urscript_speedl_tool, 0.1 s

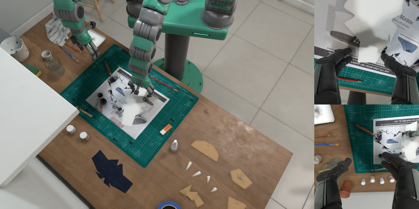R -329 823 658, 0 100 0, 79 0 -61, 71, tips 0 -45 146, 12 44 147, -12 43 146. L -97 1011 557, -7 100 2, -95 -7 31, 68, tips 0 43 146, 12 -42 147, -12 -42 146. Camera 1039, -1 90 43, 100 1 0

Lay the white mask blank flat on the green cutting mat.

speedl(in_tool([0.000, 0.001, 0.000, 0.00, 0.00, 0.00]), a=5) # right
rq_move(111) # right
set_thumb([0.000, 0.000, 0.000]) # right
set_index([0.000, 0.000, 0.000]) # right
set_middle([0.000, 0.000, 0.000]) # right
speedl(in_tool([-0.008, -0.027, -0.053, 0.00, 0.00, 0.00]), a=5) # left
rq_move(118) # left
set_thumb([0.000, 0.000, 0.000]) # left
set_index([0.000, 0.000, 0.000]) # left
set_middle([0.000, 0.000, 0.000]) # left
